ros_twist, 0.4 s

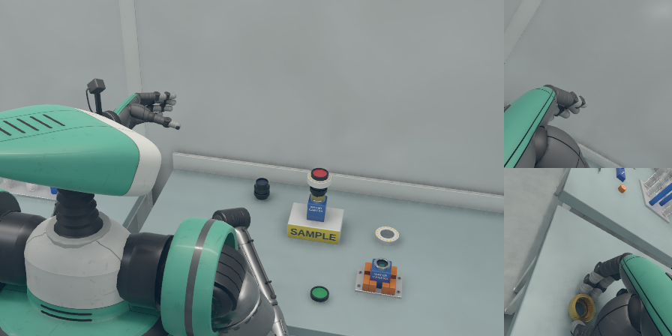R 351 -76 19, -1 -2 -100, 26 97 -2, 32, tips 15 24 124, 24 71 125, 6 71 125, -10 40 66, -21 39 59. L 483 -13 374, 38 -90 -20, -92 -38 -1, 96, tips 15 12 123, 21 -106 124, 4 -106 125, -13 -107 122, -28 -104 102. Base. Camera -754 -450 1126, 81 17 -57, 21 -98 1

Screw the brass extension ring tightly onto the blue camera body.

right_twist: {linear: {x: 0.000, y: 0.000, z: -0.001}, angular: {x: 0.00, y: 0.00, z: 0.00}}
right_gripper: {position: 0.011}
right_thumb: {thumb_x: 0.010, thumb_y: 0.090, thumb_z: -0.032}
right_index: {index_x: -0.005, index_y: -0.045, index_z: -0.015}
right_middle: {middle_x: -0.002, middle_y: -0.045, middle_z: -0.017}
right_ring: {ring_x: 0.002, ring_y: 0.000, ring_z: -0.006}
right_little: {little_x: 0.000, little_y: 0.000, little_z: -0.004}
left_twist: {linear: {x: 0.000, y: 0.000, z: 0.000}, angular: {x: 0.00, y: 0.00, z: 0.00}}
left_gripper: {position: 0.096}
left_thumb: {thumb_x: 0.000, thumb_y: 0.000, thumb_z: 0.000}
left_index: {index_x: 0.000, index_y: 0.000, index_z: 0.000}
left_middle: {middle_x: 0.000, middle_y: 0.000, middle_z: 0.000}
left_ring: {ring_x: 0.000, ring_y: 0.000, ring_z: 0.000}
left_little: {little_x: 0.000, little_y: 0.000, little_z: 0.000}
cmd_vel: {linear: {x: 0.000, y: 0.000}, angular: {z: 0.000}}
